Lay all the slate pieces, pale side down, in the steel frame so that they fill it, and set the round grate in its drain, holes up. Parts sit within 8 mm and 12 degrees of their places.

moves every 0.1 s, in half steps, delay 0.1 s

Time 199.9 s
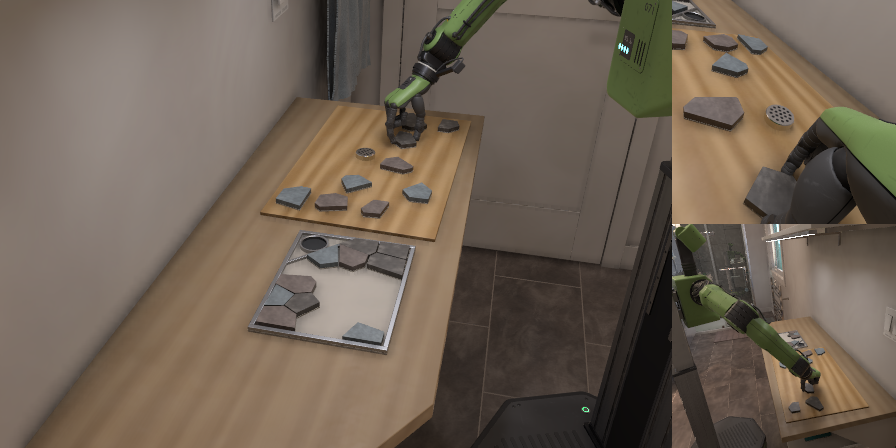C532 R543676630505598480406498467026t515518624i514575625m506544568r490541560e607574641

R500486500i503482496m500500497r500501497e500484500
R500468500e498468499
R501452498e497456500
R501442498m500501498r500501499e496450499
R501440498e494448500
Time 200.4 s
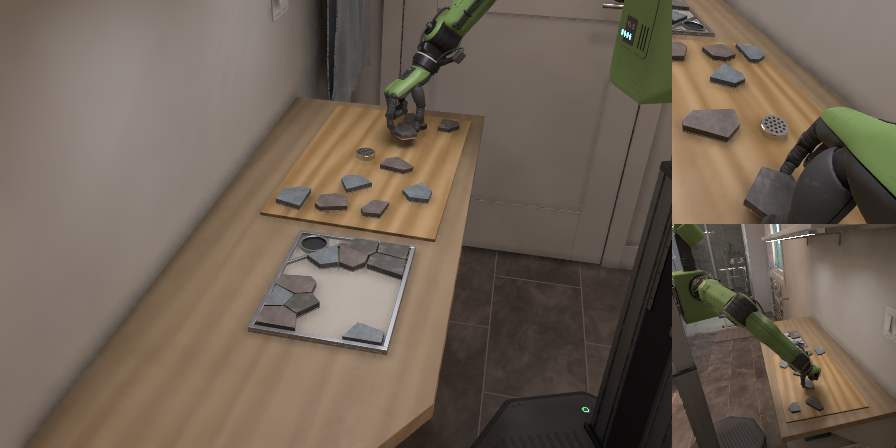C532 R543669630505598479406498466026t515518625i516575625m506544564r490542556e606569641

R503444500e496450499
R504456498e503456500
R504474498e504470501
hold
hold
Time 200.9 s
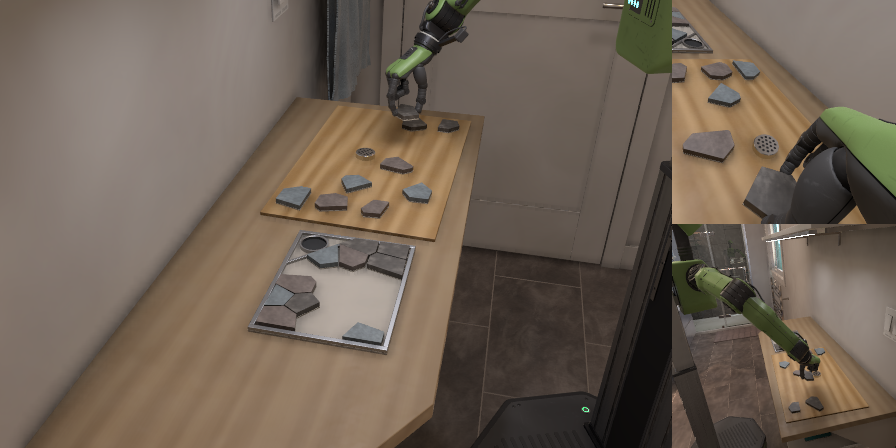C532 R543659630505598480406498467027t515518625i516575625m506545563r490543556e606557641

hold
hold
hold
B500500502
B500500510
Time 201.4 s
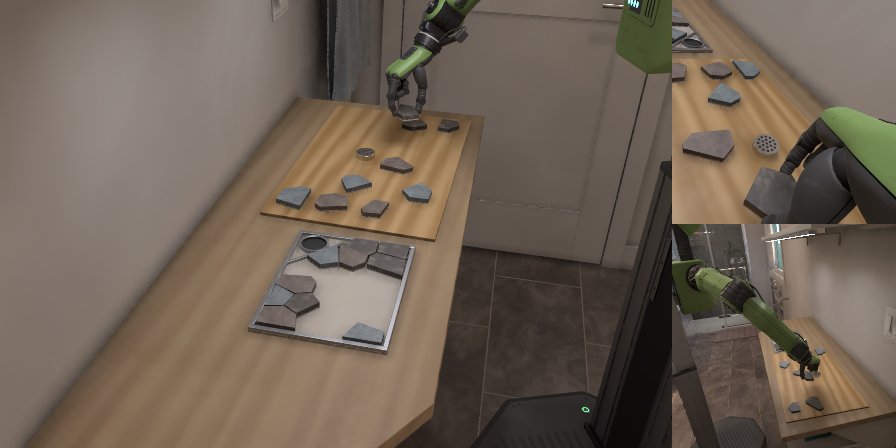C532 R543659630505598480406498467027t515518625i516575625m506545563r490543556e606557641

B500500521
B500500532
R498498496 B500500542
R498498496 B500500551
B500500560
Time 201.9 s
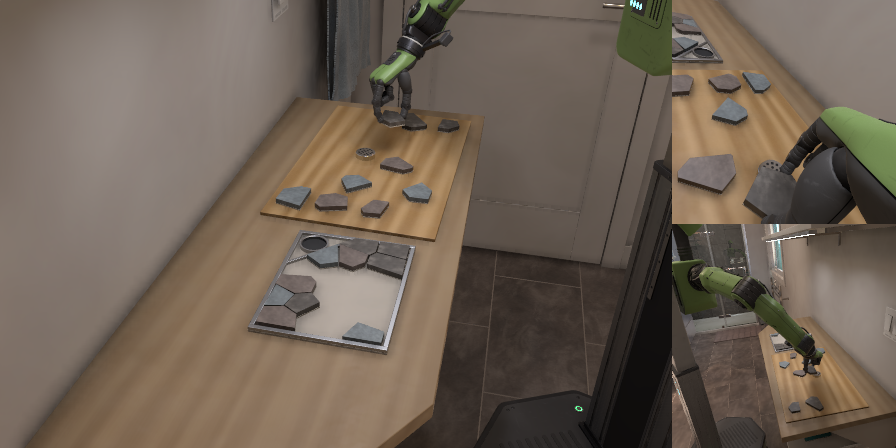C532 R532659619507598480410498457027t515518625i516575625m506545563r490543556e597557637

Rt502518496i501482496r500501500 B500500567
R500498497 B500500573
B500500577
B500500580
B500500583
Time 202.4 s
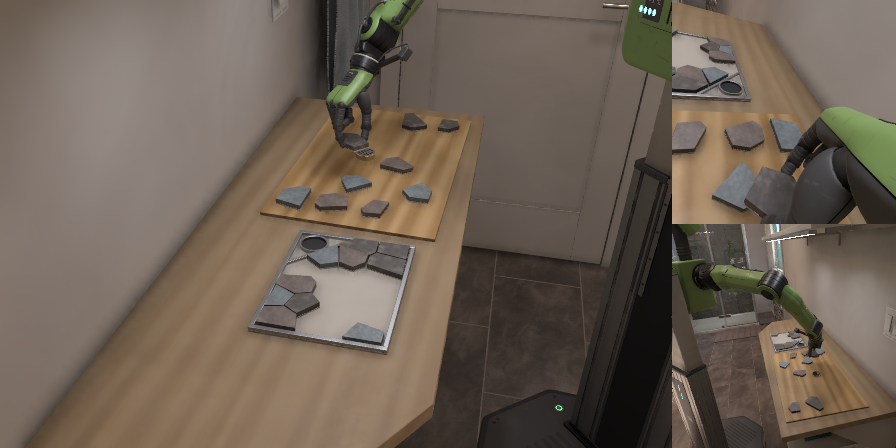C532 R510659587512598482423498436027t515518624i515575625m506545563r490544556e569557622

B500500584
B500500584
B500500582
B500500579
B500500575
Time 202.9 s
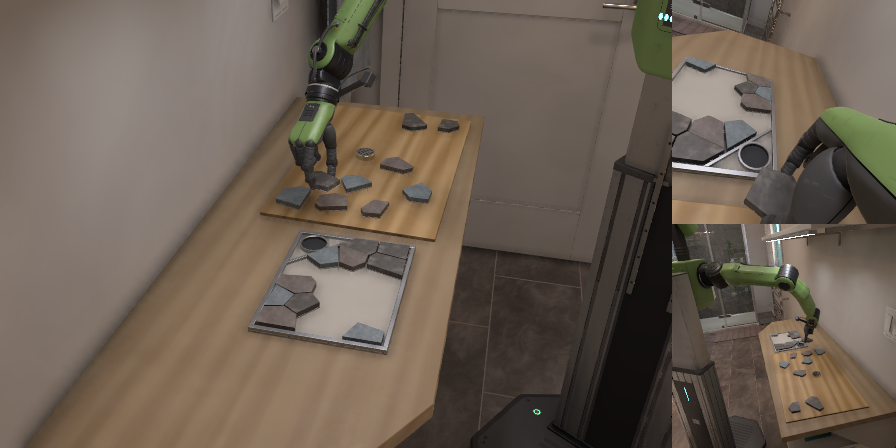C532 R496659544517598487446498416027t515518624i515575625m506545563r490544556e542557594

B500500568
B500500561
B500500553
B500500545
R500500503 B500500534
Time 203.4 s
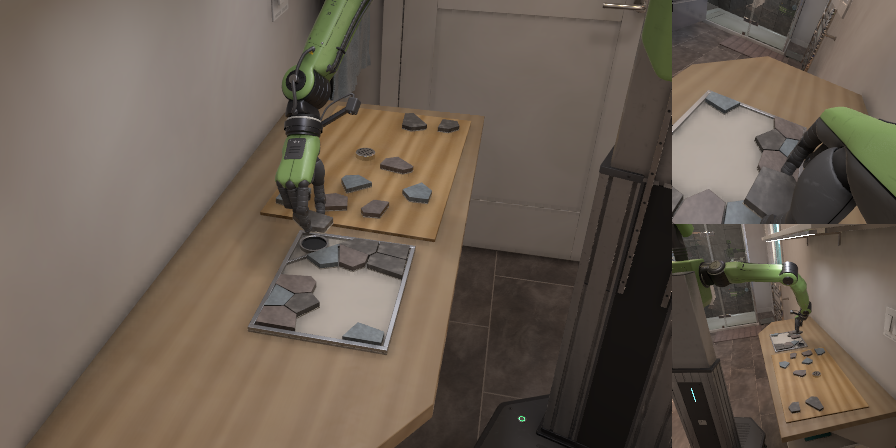C532 R494659509519598491466498406027t515518624i515575625m506545563r490544556e527557568

B500500524
B500500514
R500500503
hold
hold
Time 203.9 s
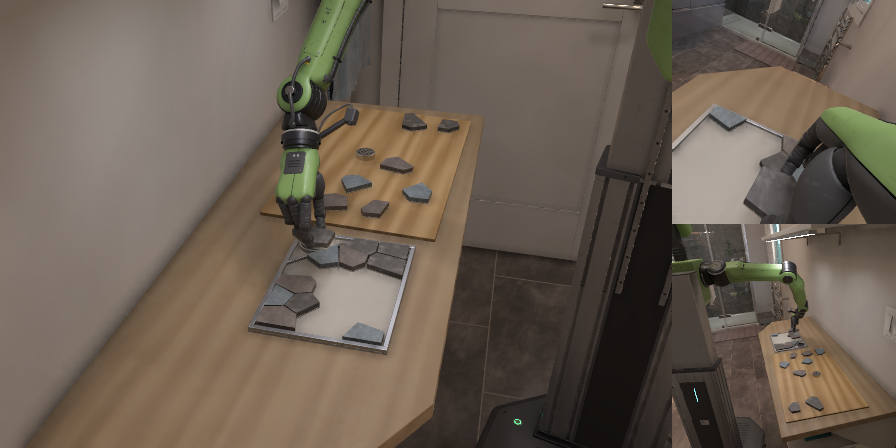C532 R495659500520598492472498404027t515518624i515575625m506545563r490544556e523557558

hold
hold
R501506490496514505500
R498514480492528506500
R499518470488544508500
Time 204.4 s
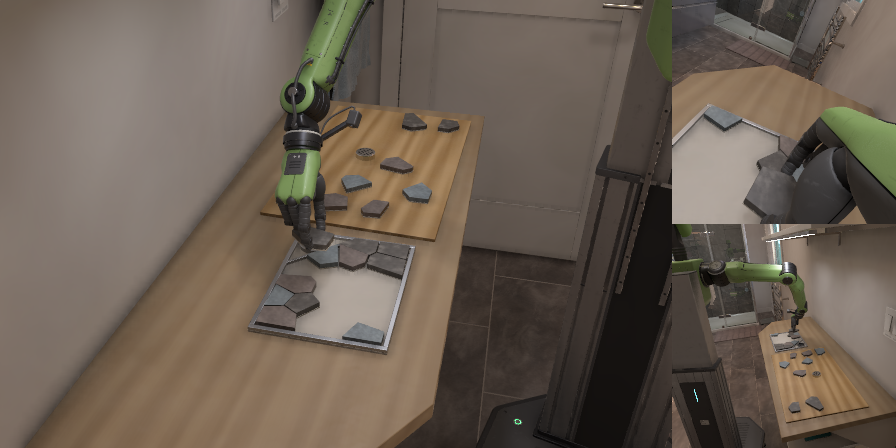C532 R494660499517598489466496406027t515518624i515575625m506545563r490544556e524558560

R499520465487552510500
R500518460485556511500
R498514459487558510500
R498510459489560507500
R499508457490558505500
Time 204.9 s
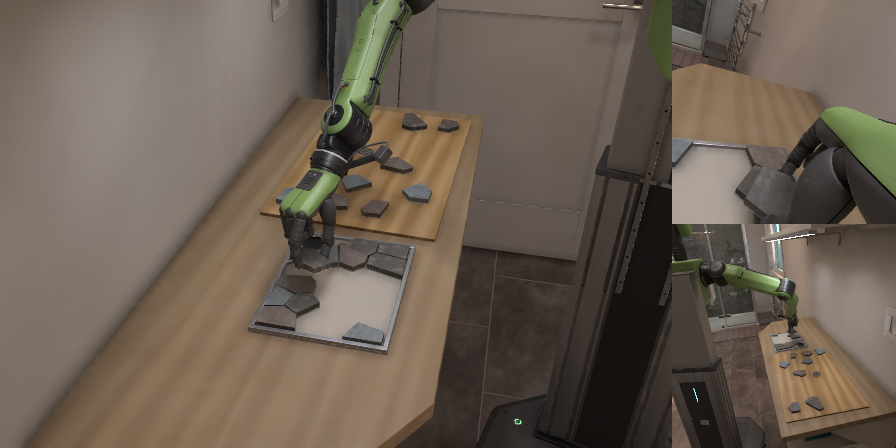C532 R493664489501596474428482433027t515518624i515575625m506545563r490544556e534575570

R501506459493558502500
R502506457496558499500
R501504456498558493500
R499502455499556489500
R498500456503556484500
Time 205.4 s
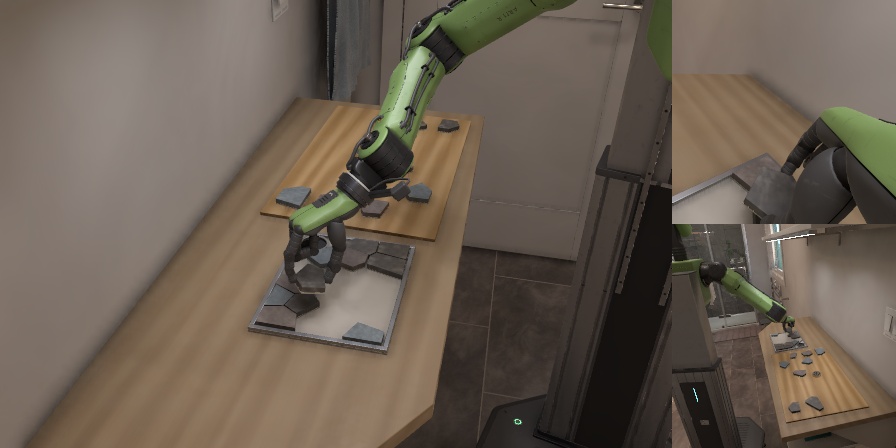C532 R493666478488595472404482479027t515518624i515574625m506545563r490544556e548601566

R499498457504554480500
R503494463504546480500t500518496
R505494473504536483500
R505496485503520490500
R501498496
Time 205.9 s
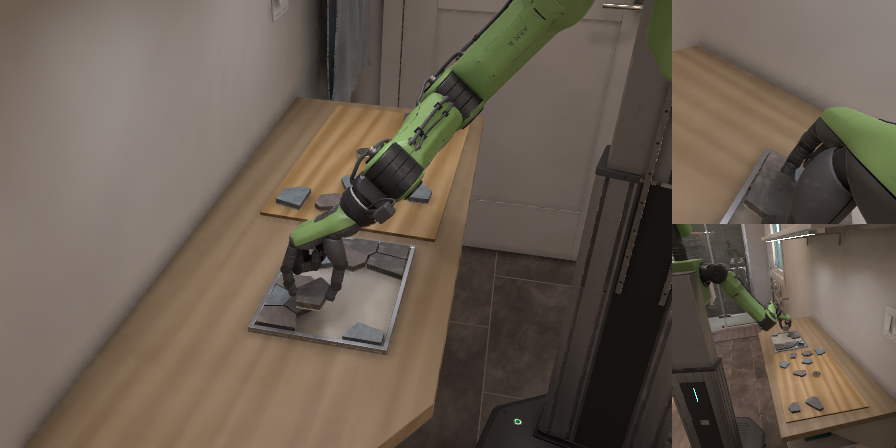C532 R494665469494598479402498519027t514518624i515574625m506545563r490544556e554618544

hold
R502498501500500500500
hold
R500500500
R500500500
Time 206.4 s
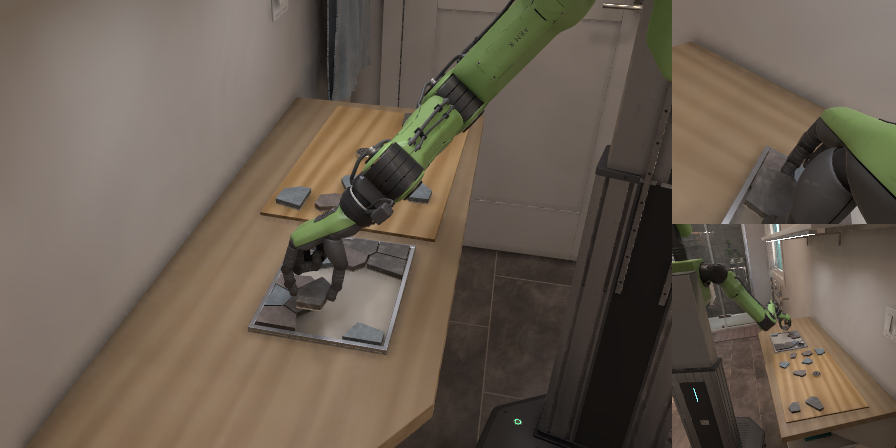C532 R494665469494598480402498520027t514518624i515574625m506545563r490544556e554619542

R501494498
R502490494
hold
R501496498
hold
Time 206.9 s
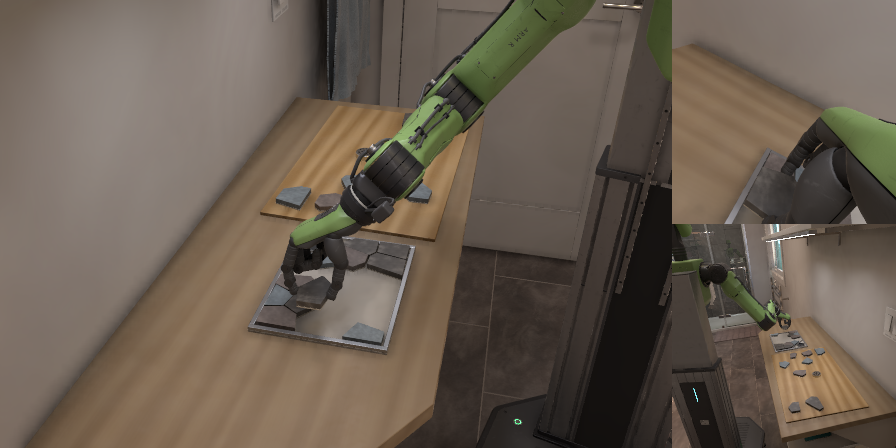C532 R494664468494598480402498520027t514518624i515574625m506545563r490544556e554619541

hold
R500502500
R501510498e500512500
R501526498e500528500
R501540498e500540500
R500546500e500544500
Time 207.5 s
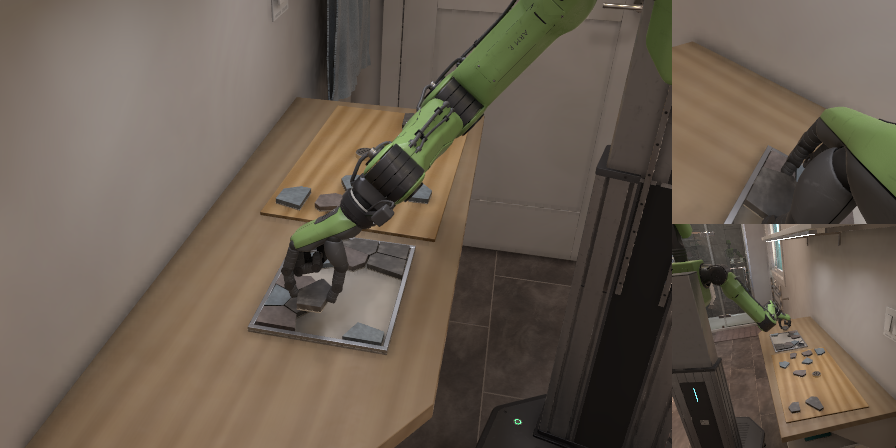C532 R494666468494598480402498520027t514518624i515574625m506545563r490544556e554621541

R500540500e500544500
R501524498e499530502
hold
hold
hold
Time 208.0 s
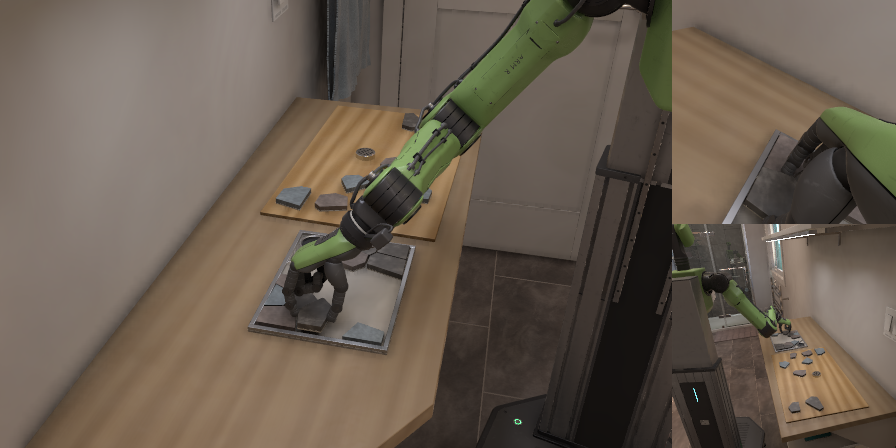C532 R494675468494598480402498520027t514518624i515574625m506545563r490544556e554630541

hold
hold
R499500502
R497500503
hold
R499500502500500500500t502514498i502487498
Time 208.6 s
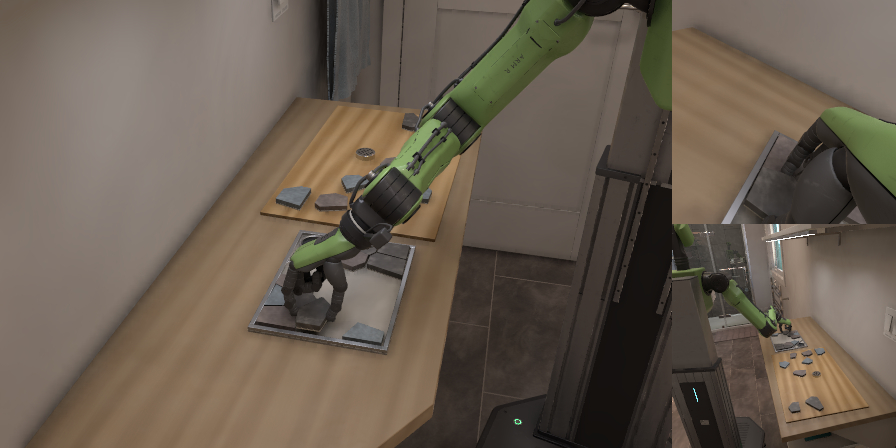C532 R494675468494598480402498520027t514518624i515574625m506545563r490544556e554629541

R500500500t501505500i501495500
Rt500499500i500501500
Rt500498500i500502500
Rt500497500i500503500
Rt500496500i500504500
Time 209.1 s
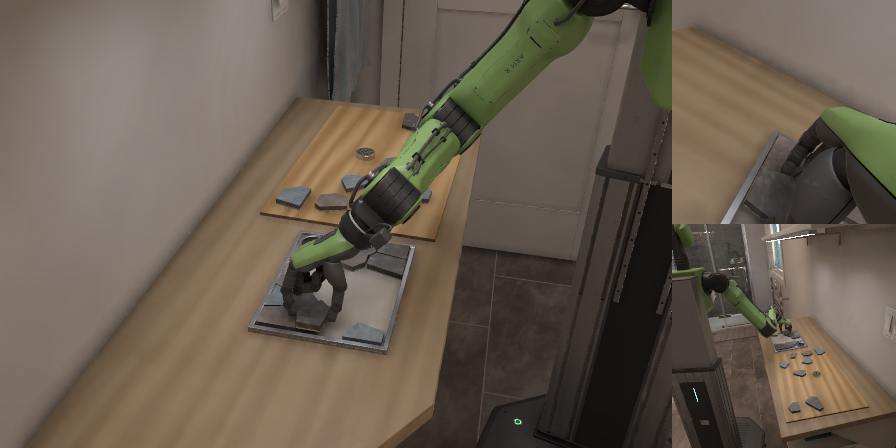C532 R494675469494598480402498520030t514516624i515577626m506545563r490544556e554629541

Rm500499505r500498504
Rm500500506r500497506
Rt501499500m500500506r500497507
Rt501500500m500500506r500499506
Rm500499505r500500504
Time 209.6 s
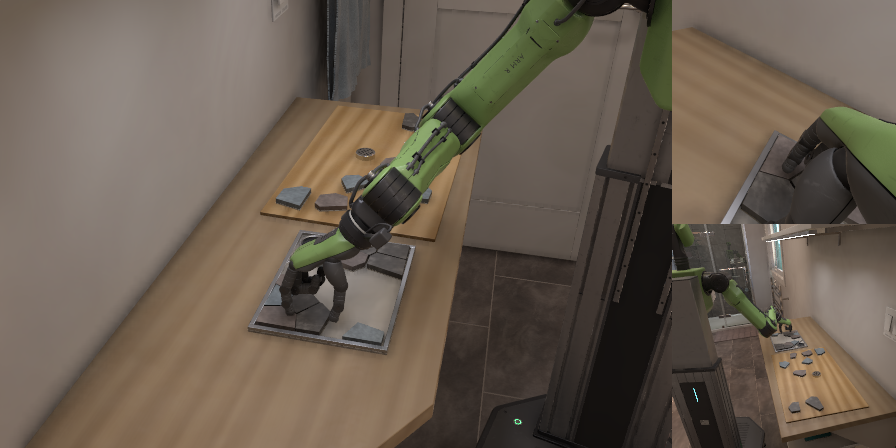C532 R494675468494598480402498520035t515512624i515580626m506545569r490540562e554629541

Rm500499504r500500503
hold
Rm500500501
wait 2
R500490500e500490500
R500474500e500474500
R500456500e499460502
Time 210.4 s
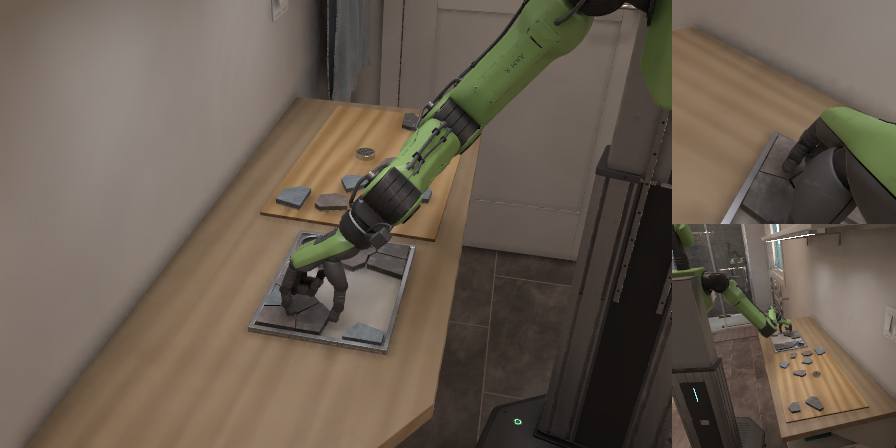C532 R494674469494598480402498520035t515513624i515580626m506544574r490540566e554629541

R502446501e499452502
R502442501e497450503
R500446500e499452502
R500454500e500454500
R500468500e503458500
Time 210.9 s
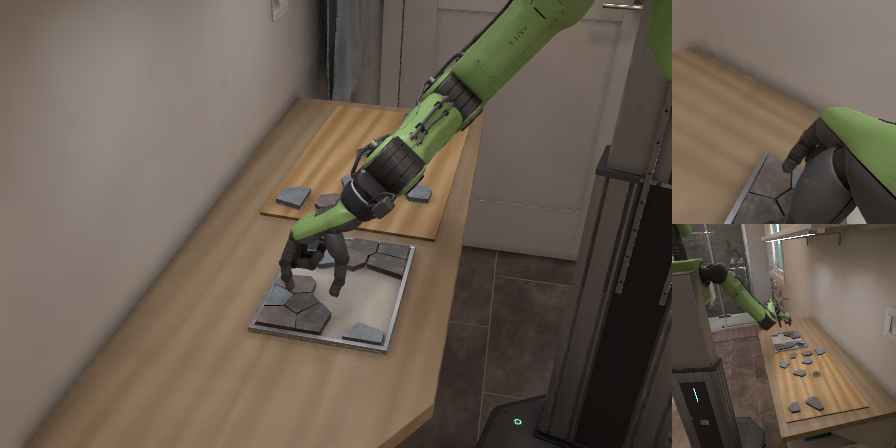C532 R494661469493598480402497520035t515513624i515580626m506544574r490540566e553617542

R500486500
hold
R500502500
hold
hold
